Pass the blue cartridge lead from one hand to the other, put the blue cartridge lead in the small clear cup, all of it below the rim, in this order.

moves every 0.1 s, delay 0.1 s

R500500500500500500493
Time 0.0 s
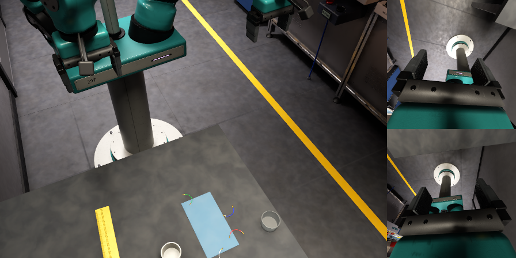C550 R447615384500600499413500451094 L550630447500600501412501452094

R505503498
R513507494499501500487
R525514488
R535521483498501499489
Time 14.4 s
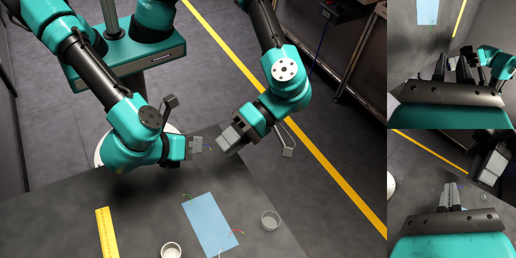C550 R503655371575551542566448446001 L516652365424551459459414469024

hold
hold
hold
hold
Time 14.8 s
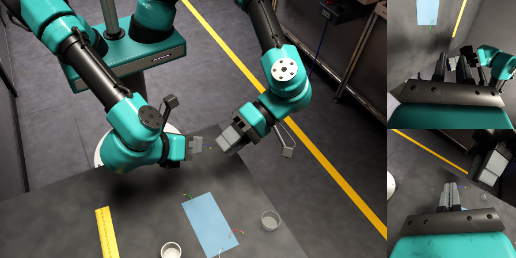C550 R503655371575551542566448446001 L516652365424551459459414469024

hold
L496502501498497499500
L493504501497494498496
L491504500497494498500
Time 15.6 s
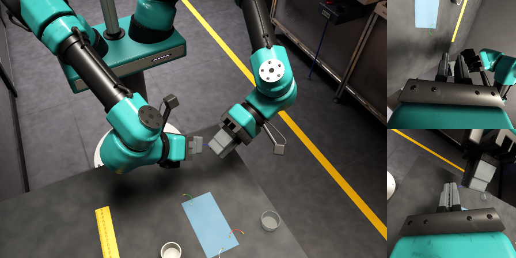C550 R503655371575551542566448446001 L511654365430551450460414469016

hold
hold
L500500500500500500497
hold
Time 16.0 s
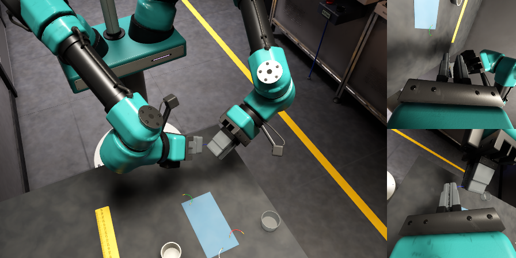C550 R503655371575551542566448446001 L511655364430551450460414469013

L500500500500500500497
hold
L500500500500500500497
hold
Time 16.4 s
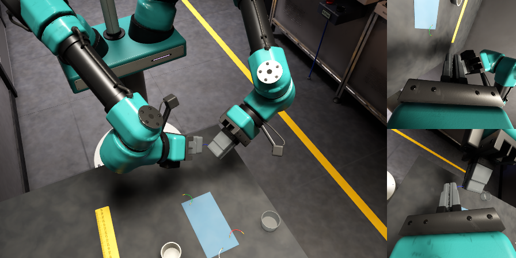C550 R503655371575551542566448446001 L511655364430551450460414469004

hold
hold
R500500500500500500512
hold
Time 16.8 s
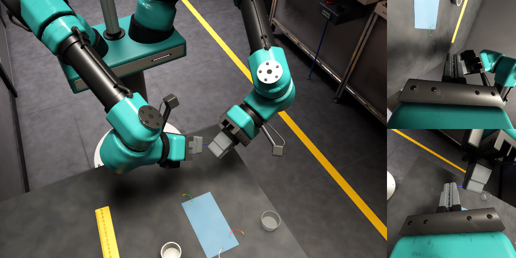C550 R503655371575551542566448446001 L511655364430551450460414469000

hold
hold
R499500500500500500504 L501500500503498500500
R498499499500500501500 L502500501507495501500
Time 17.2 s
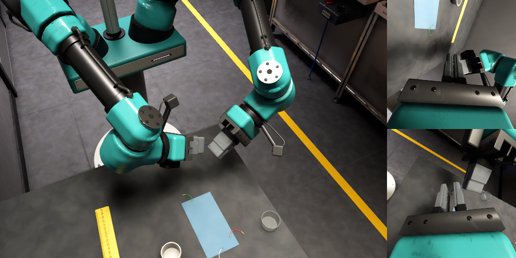C550 R503655371575551542566448446016 L511655364430551450460414469000

R496497498499500502505 L505500501511491501500
R494496497498500502500 L509501499516486501500
R492496496498500502504 L512502497520481502500
R490496496499500503500 L515504494521478503500
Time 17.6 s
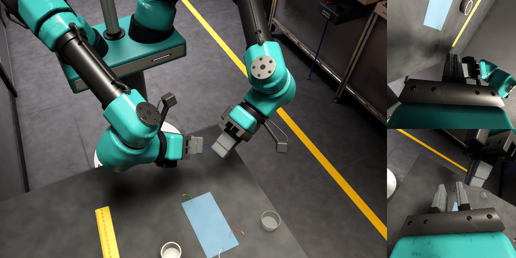C550 R501654370574554541567448447025 L514655364438560450468422446000

R489494496498500504504 L518505492520477503500
R487493496497500505500 L519507490520476502500
R484493496497500505505 L520508488518474502500
R482493496498500505500 L520508486517473502500
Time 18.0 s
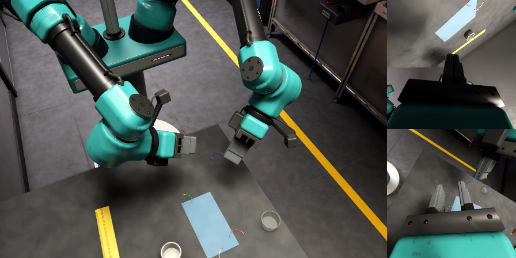C550 R496651368570559539570451448034 L522657360453573451495442418000

R482492496498500504504 L521509484515472502500
R483492496497500504500 L522511483514471501500
R484493497498500504504 L522511484512471501500
R485494498498500504500 L521511484510471501500
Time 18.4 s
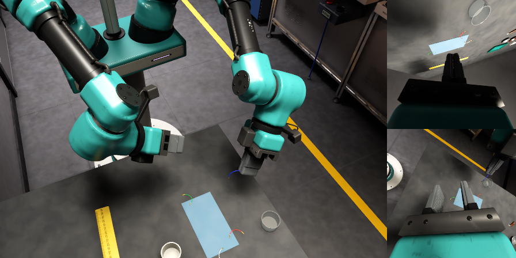C550 R488648366567565537573454450042 L531661354472583453533462413000

R486494499498500503504 L520512484508470501500
R488495499499500503500 L518513484507469501500
R489495499499500502505 L517511486506470500500
R490496499499500502500 L516511488504470500500
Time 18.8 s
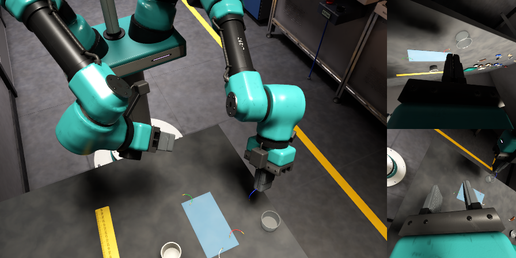C550 R482645366564569535575456450051 L539666347492589455569472433000

R492497500499500502504 L513511490502472500500
R494498500 L510511492501475500500
R495498500499500501504 L507509494500482499500
R496498500 L505507496499489499500
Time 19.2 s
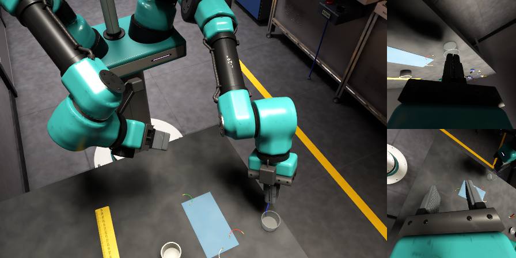C550 R479644366562570534576457451059 L544670343509590458589474463000

R498499500 L503506498500493500500
L502504499
L501502499500499499500
hold
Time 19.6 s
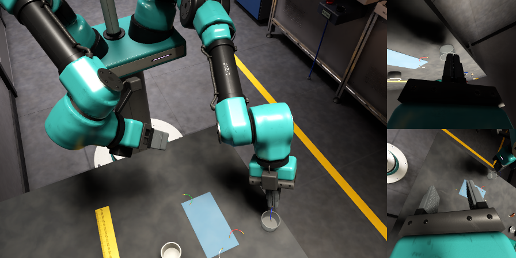C550 R478644366562571534576457451060 L546672342513590459592474471000

R499500500
hold
hold
hold
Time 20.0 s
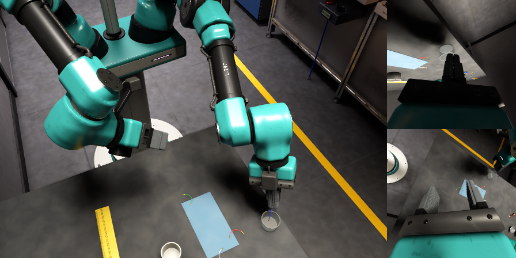C550 R478644366562571534576457451060 L546673342514590459592473471000

hold
hold
hold
hold
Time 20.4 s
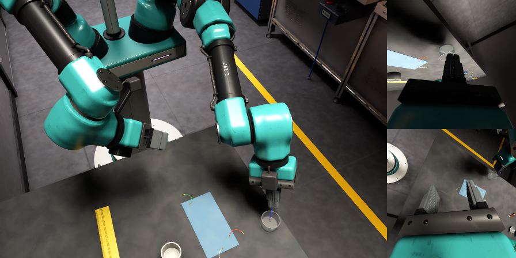C550 R478644366562571534576457451060 L546673342514590459592473471000

L501505499502500500500
L502509498504500499500
L501511498504500499500
L501509498
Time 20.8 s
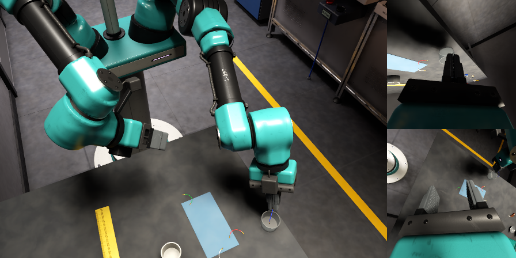C550 R478644366562571534576457451060 L546675341515591462592473470000

L500508499
L500506500500500500512
L500503500
hold
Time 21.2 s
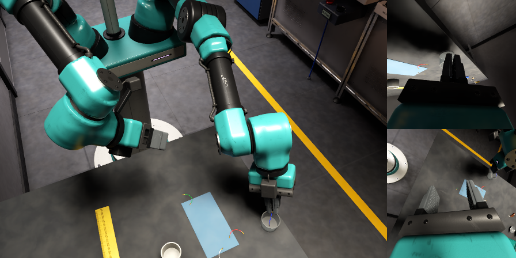C550 R478644366562571534576457451060 L546678341515592463592473470008

hold
hold
hold
hold
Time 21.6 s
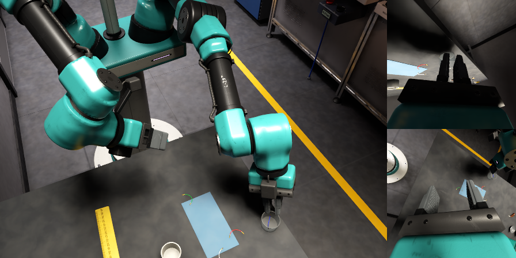C550 R478644366562571534576457451060 L546678341515592463592473470013

hold
hold
hold
hold
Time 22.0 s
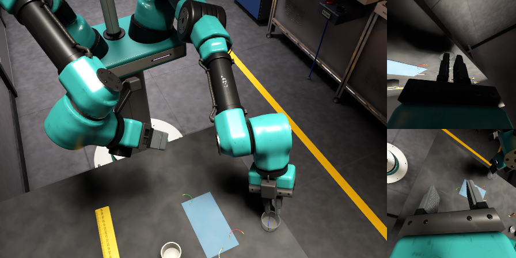C550 R478644366562571534576457451060 L546678341515592463592473470013

hold
hold
L500492500
L500482501500500500516
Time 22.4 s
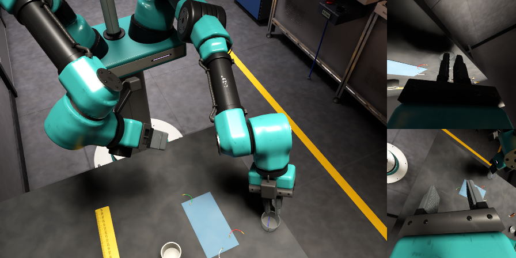C550 R478644366562571534576457451060 L546678341515592463592473470013

L499471504
L499466508501500500526
L499464512
L498471513500500500523
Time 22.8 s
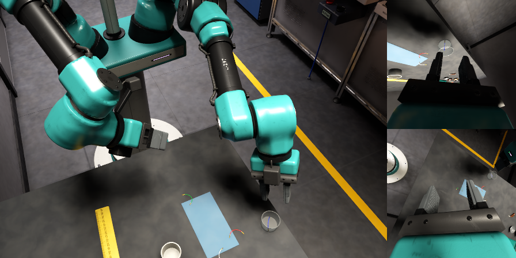C550 R478644366562571534576457451060 L546667343515592463592473470037

L499479511
L499488509
L500494505
hold
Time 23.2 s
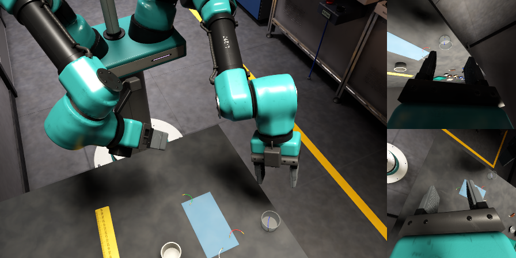C550 R478644366562571534576457451060 L546657348515592463592473470060

L500501500
hold
hold
hold
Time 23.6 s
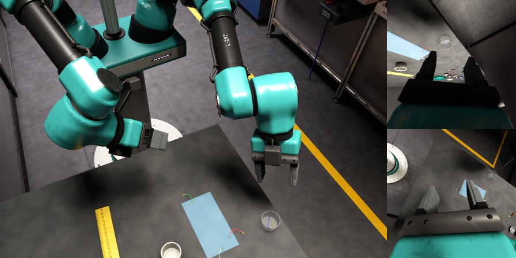C550 R478644366562571534576457451060 L546657348515592463592473470060

hold
hold
hold
hold
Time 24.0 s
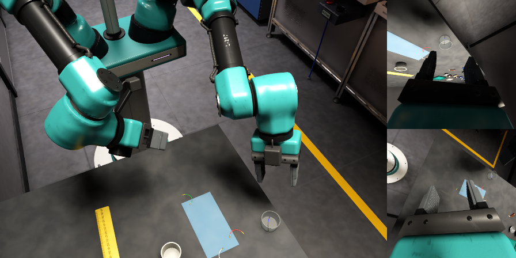C550 R478644366562571534576457451060 L546657348515592463592473470060

hold
hold
hold
hold
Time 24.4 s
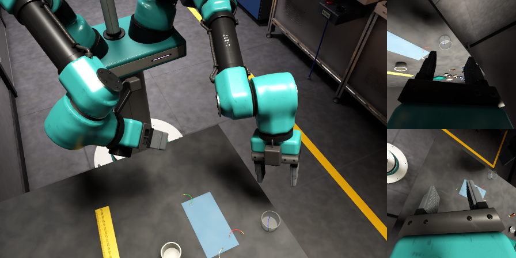C550 R478644366562571534576457451060 L546657348515592463592473470060

done
